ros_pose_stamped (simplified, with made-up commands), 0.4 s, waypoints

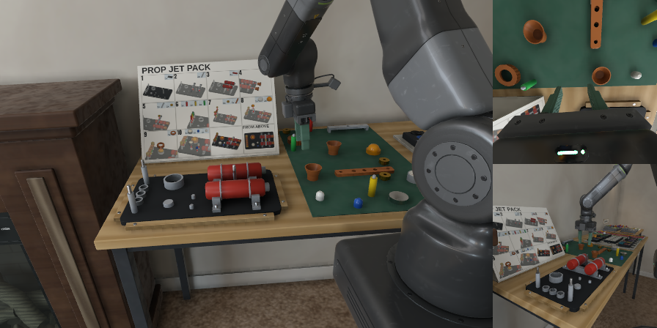R 540 76 887, 2 -10 -99, -100 2 -2, 49. Camera -235 312 1229, 89 -9 -45, -13 -99 -4
pose: {position: {x: 0.5397, y: 0.0763, z: 0.8872}, orientation: {x: 0.697, y: -0.715, z: 0.041, w: 0.028}}
gripper: {position: 0.0486}

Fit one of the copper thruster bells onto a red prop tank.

pose: {position: {x: 0.6135, y: -0.0214, z: 0.8700}, orientation: {x: 0.678, y: -0.681, z: 0.193, w: 0.196}}
